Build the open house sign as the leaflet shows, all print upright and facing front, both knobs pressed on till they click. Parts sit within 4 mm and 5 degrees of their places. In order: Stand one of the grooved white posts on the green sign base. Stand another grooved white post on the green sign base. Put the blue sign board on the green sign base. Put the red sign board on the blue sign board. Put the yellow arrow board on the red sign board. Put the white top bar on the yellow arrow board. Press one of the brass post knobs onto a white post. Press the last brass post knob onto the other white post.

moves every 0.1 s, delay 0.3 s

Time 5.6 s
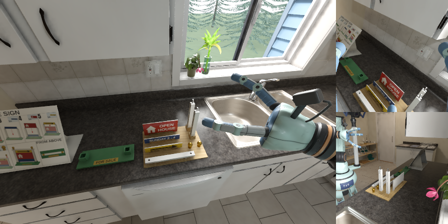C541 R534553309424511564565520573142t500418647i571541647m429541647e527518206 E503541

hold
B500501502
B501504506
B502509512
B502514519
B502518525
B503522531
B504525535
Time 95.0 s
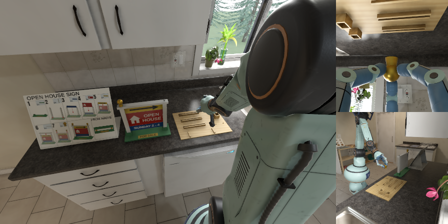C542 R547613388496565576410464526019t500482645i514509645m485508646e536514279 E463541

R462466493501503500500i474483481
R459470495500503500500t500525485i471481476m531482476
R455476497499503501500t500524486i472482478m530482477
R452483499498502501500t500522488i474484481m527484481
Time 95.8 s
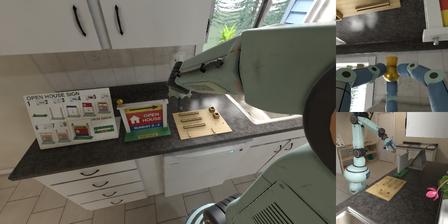C542 R510586383505565576414464536019t500482645i514509645m485508646e538512260 E463541

R485512501t500522488i475483481m527484481
hold
hold
hold
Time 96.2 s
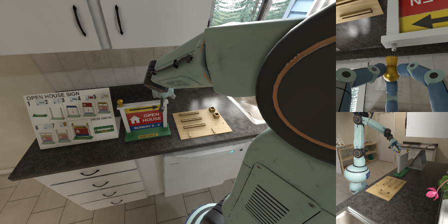C542 R495590384505568573415465539019t500482645i514509645m485508646e534513269 E463541

hold
hold
R500504501
R500508501500500499500
R500508500
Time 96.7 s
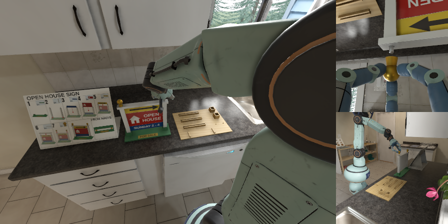C542 R494591384505568573415465538019t500482645i514509645m485508646e534513270 E463541

R500507500
hold
R500502500
hold
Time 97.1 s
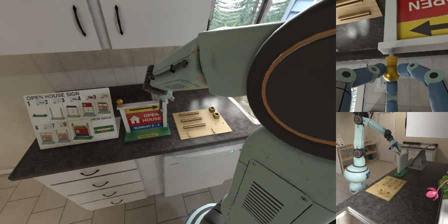C542 R494593384505568573414465538019t500482645i514509645m485508646e533513271 E463541

hold
R500504500
R500508500501500500500
R500509500
R500510499501500500500t500523487i473482479m528482479
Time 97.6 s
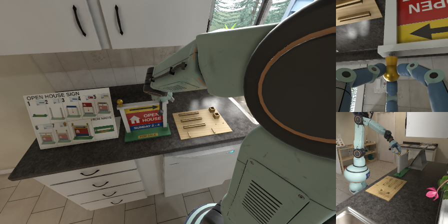C542 R494594384505568573414465538019t500482645i514508645m485508646e533513272 E463541

R500510500t500526484i470480475m532480474
Rt500528482i466479470m536479469
R499504501t500529481i465478468m538478467
R500500501
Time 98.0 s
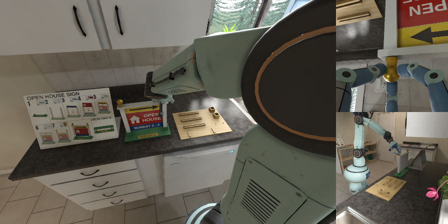C542 R494596384505567574414465538019t500482645i514509645m484509646e532513273 E463541

R500499501
hold
Rt500525485i470481475m532481475
Rt500521489i474484481m527484481
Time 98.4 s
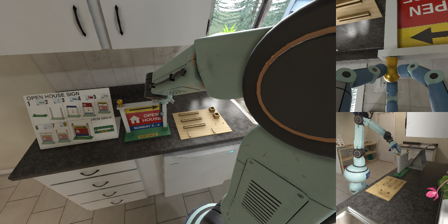C542 R494596384505567574414465538018t500483645i513510645m485509646e533513272 E463541

Rt500516492i479487486m522487486
Rt500506497i492495496m508495496
R500499501t500499500i500501500m499500500
Rt500498500i502502500m498502500
Rt500496500i504502500m496502500
Rt500489500i511506500m489506500
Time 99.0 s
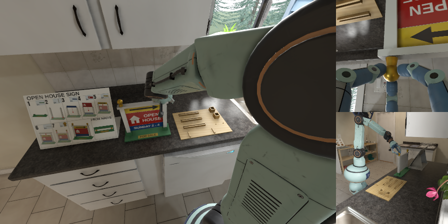C542 R494596384505567574414465538020t500482645i514509646m485509646e533513272 E463541

R500498499t500489500i511505500
R499491494t500493501i508504501m493504501
R501484489i503501501
R509481488498499500500
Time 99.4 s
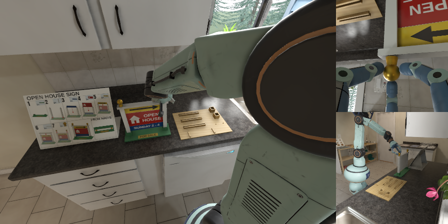C542 R494596384505567574414465538031t500476645i519512646m480511646e533513272 E463541

R518483490496498501500
R526492497494497501500
R530501503494497501500
R531505506495497500500
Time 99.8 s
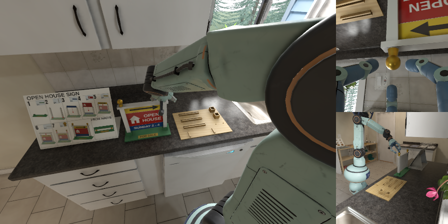C542 R496590380505568573414465538046t500469646i527516647m473515647e536512267 E463541

R533506505496497500500
R533506504496498499500
R532505505495498499500
R531506506495498499500
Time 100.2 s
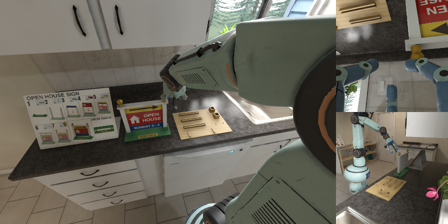C542 R508589381500573568413467536046t500469646i526516647m473515647e537512261 E463541

R531506505495498499500
R528505504496498500500
R522504504497498500500
R513502502498499500500
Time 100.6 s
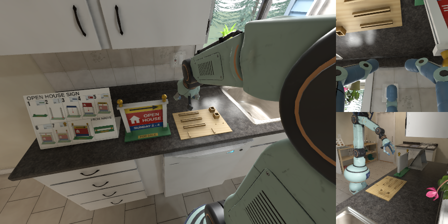C542 R522591383499578563412470536046t500469646i526516647m473515647e535512262 E463541

hold
hold
hold
hold
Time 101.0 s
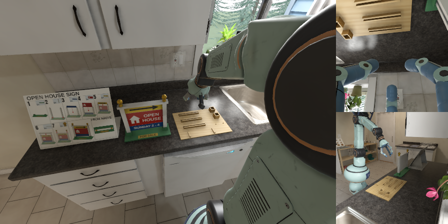C542 R532593384497581559411471535046t500469646i526516647m473515647e534512265 E463541

hold
hold
hold
hold
